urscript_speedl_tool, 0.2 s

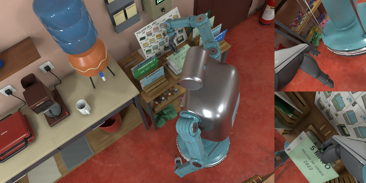R 67 1483 1156, 52 43 -74, -37 89 26, 0, tips 18 54 116, 21 67 128, 4 64 127. L 13 1921 349, 2 99 -14, 18 -14 -97, 96, tips 15 12 123, 21 -106 124, 4 -106 125. Base. Camera 2327, -15 87 48, 99 17 0

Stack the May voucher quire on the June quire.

speedl(in_tool([-0.003, 0.018, 0.008, 0.00, 0.00, 0.00]), a=5) # right
rq_move(255) # right
set_thumb([0.000, 0.000, 0.000]) # right
set_index([0.000, 0.000, 0.000]) # right
set_middle([0.000, 0.000, 0.000]) # right
speedl(in_tool([0.000, 0.000, 0.000, 0.00, 0.00, 0.00]), a=5) # left
rq_move(0) # left
set_thumb([0.000, 0.000, 0.000]) # left
set_index([0.000, 0.000, 0.000]) # left
set_middle([0.000, 0.000, 0.000]) # left
set_base([0.000, 0.000, 0.00])
